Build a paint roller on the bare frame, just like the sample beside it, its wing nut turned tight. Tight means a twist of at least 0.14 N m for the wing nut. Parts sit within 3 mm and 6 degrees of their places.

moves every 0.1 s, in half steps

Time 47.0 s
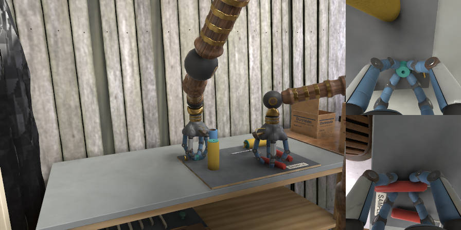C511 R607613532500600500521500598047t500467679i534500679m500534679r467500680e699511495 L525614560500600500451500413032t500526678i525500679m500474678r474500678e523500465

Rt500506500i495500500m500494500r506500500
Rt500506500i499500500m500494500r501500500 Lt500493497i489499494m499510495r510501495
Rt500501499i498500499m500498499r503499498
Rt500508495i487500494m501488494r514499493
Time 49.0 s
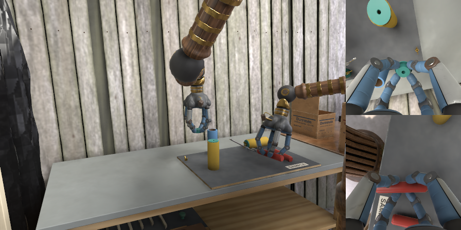C511 R605603531465591478519530594033t500473677i525496676m497525676r474505677e711510488 L527576561500600501433501426032t500526678i525500678m500475678r474500678e511500456

R495482496480502530500 L507400500498520499500
R495484496481502529500t499517491i479515488m510478488r525481485 L519402501498522499500
R495484496481502529500 L534406505497524500500
R492484494482502531500t499517491i479516488 L560424510497526500500
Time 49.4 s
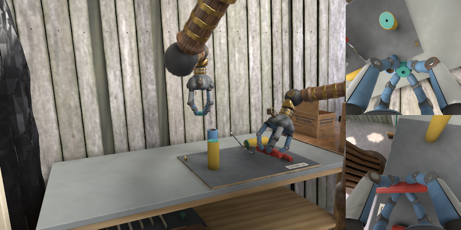C511 R603600531448579468513545589033t500473677i525497676m496526677r474504677e711511484 L531558561500600501423500437032t500526678i525500678m500475678r474500678e507496459

R494486495482502531500t499517491m511478487 L580448517498526499500
R492486494481502529500 L593472516498524499500
R491486496481502529500t499517491i479517488m512477487 L596488518500520500500e534478548
R489486494482502531500 L599496518500520500500e540478547
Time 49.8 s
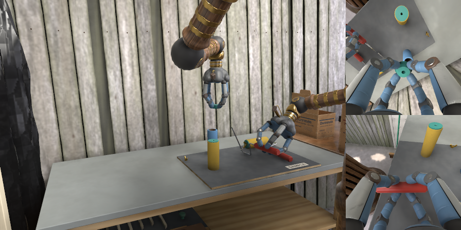C511 R601596530429556458500560580033t500473677i525497676m496526677r474504677e707515481 L554551566499600500412499453032t500526678i525500678m500475678r474500678e513491469

R490486493482502531500 L597500517501520498500e546480546
R489486492481504529500t499517491m513477487 L593508516501520498500
R489488492481504529500 L582518513501518498500
R489488492481502529500 L556522509501514498500
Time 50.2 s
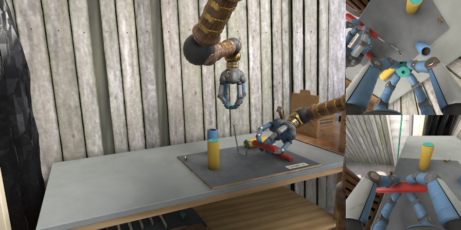C511 R598592529418532453487570570033t500473677i525497676m496526677r474504677e699517481 L573553570500600500406500466032t500526678i525500678m500475678r474500678e523488477

R490490493483502527500t499517491m514477487 L529522504501510498500
R490498493486502522500 L510512500i490501496r511500495
R490508493490500517500t499517491m515477487 L501502496
R494518495494500511500t499517491
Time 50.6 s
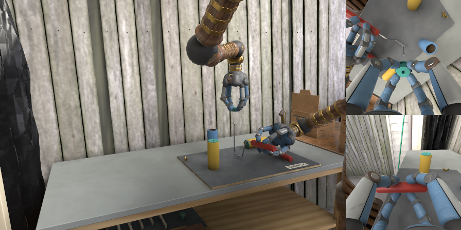C511 R596592528414513451476574563033t500473677i525497676m496526677r474504677e690517487 L576556571500600500405500469032t500526678i525500678m500475678r474500678e526488478

R498522496t499517491m516477487
R501512496t499517490i479517487m516477486
Rt499517491
R500498497t499517491i478518487
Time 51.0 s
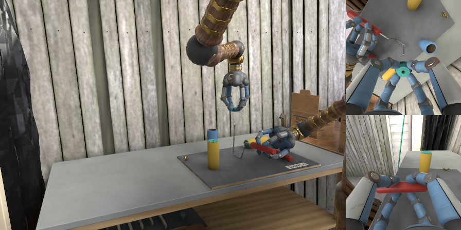C511 R596595528413512451475573563033t500474677i525497677m497526677r474505677e687516490 L576556571500600500405500469032t500526679i525500678m500475678r474500678e526488478

Rt498517491
Rt498517491
Rt498517491m516477487
Rt498517491m516477486 L497500498
Rt498517491
R500498497498500499500t498517491
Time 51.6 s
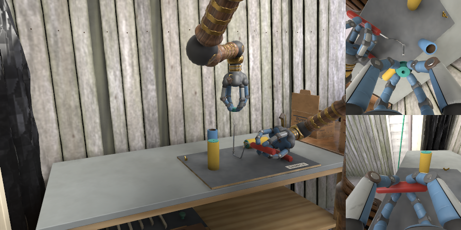C511 R596595528414513451475573563033t500474677i525497677m498526677r474505677e687516490 L575556571500600500405500469032t500526679i525500678m500475678r474500678e526488478

Rt498517491m517477486
Rt498517491
Rt498517491
Rt498517491r524481485 L496506495
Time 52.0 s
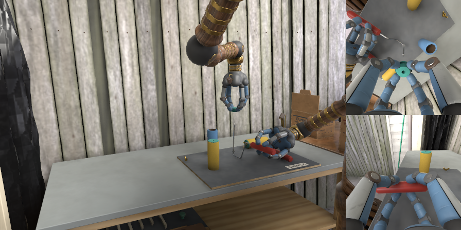C511 R596595528414513451475573563033t500474677i526497677m498526677r474505677e686516490 L575556571500600500405500469032t500526679i525500678m500475678r474500678e526488478

Rt498517491 L496520489500500503500
Rt498517491 L493538482
Rt498517491 L491556478
Rt498517491 L491556481502500501500
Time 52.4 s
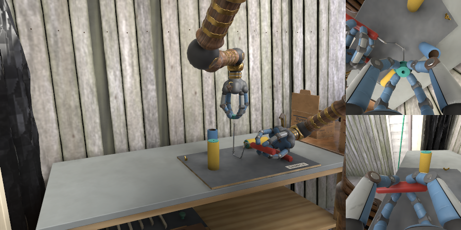C511 R596595528414513451475573563033t500474677i526497677m498526677r474505677e686516490 L574566568499600500405499469032t500526679i525500678m500475678r474500678e526491475

Rt498517491 L494538491
Rt498517491 L499524494
Rt498517491 L500516497
Rt498517491 L500510497
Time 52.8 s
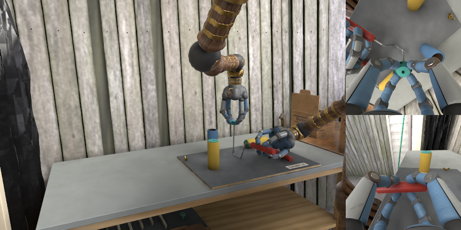C511 R596595528414513451475573563033t500474677i526497677m498526677r474505677e686516490 L574572567498600501405499469032t500526679i525500678m500475678r474500678e527493474

Rt498517491
Rt498517491
Rt498517491
Rt498517491
Rt498517491r525481485 L498506496
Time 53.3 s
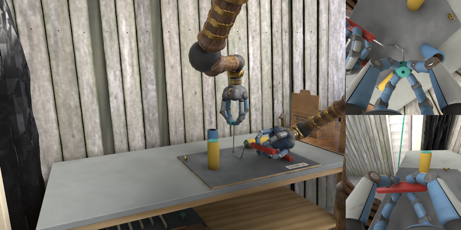C511 R596595528414513451475573563033t500474677i526497677m498526677r474505677e686516490 L574572567498600501405499469032t500526679i525500678m500475678r474500678e527494473

Rt498517491 L498516496
Rt498517491 L500532497
Rt498517491 L498550499
Rt498517491 L497564498e520500510
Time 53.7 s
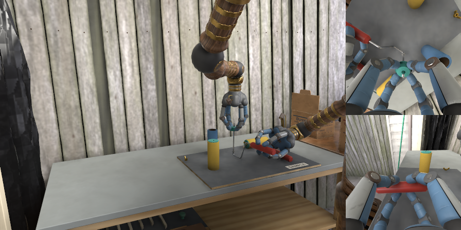C511 R596595528414513451475573563033t500474677i526497677m498526677r474505677e686516490 L574582567498600500405499469032t500526679i525500678m500475678r474500678e530495473

Rt498517491 L498568496
Rt498517490 L497566498
Rt498517490 L498566496
Rt498517491 L498556496t500496498i495500497m500505498r505500497
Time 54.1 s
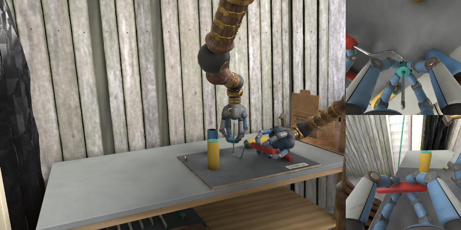C511 R596595528414513451475573563033t500474677i526497677m498526677r474505677e687516490 L573597567498600500405499469032t500526679i525500678m500475678r474500678e535495475

Rt498517491 L500538497t500501500i499500500m500501500r501500500
Rt498517491 L500518497i501500500m500499500r499500500
Rt498517491 L498506496t500502500i502500500m500498500r498500500
Rt498517491 Lt500502500i502500500m500498500r498500500
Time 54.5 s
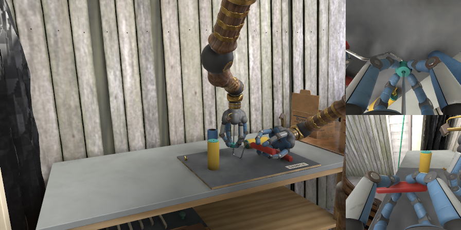C511 R596595528414513451475573563033t500474677i526497677m498526677r474505677e686516490 L573601567498600500405499469035t500528679i527500679m500473679r473500679e538496475

Rt498517491 Lt500503500i503500500m500497500r497500500
Rt498517490 L500496497t500508500i509500500m500492500r492500500
Rt498517490 Lt500508500i509500500m500491500r491500500
Rt498517490
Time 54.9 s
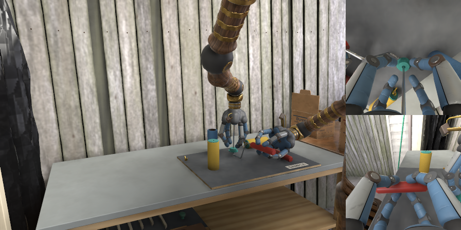C511 R596595528414513451475573563033t500474677i526497677m498526677r474505677e686516490 L573601567498600501405499469049t500535679i534500679m500467678r466500678e538496475

Rt498517491 L501496498
Rt498517491 Lt500501500
Rt498517491 Lm500499500
Rt498517491
Rt498517491
Rt497517490 L498496496t500503500i503500500m500497500r497500500
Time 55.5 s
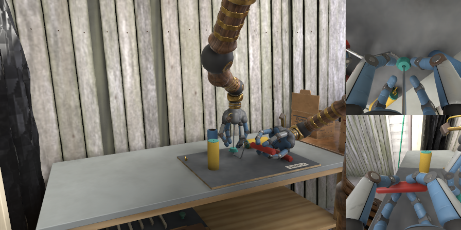C511 R596595528414513451475573563033t500474677i526497677m498526677r474505677e686516490 L573601567498600501405499469056t500538679i537500679m500462679r462500679e538495475

Rt497517490 L501480496t500509500i509500500m500491500r492500500
Rt497517490 L501460496i509500500r491500500
Rt497517491 L500430497
Rt497517491 L500406497e466486505
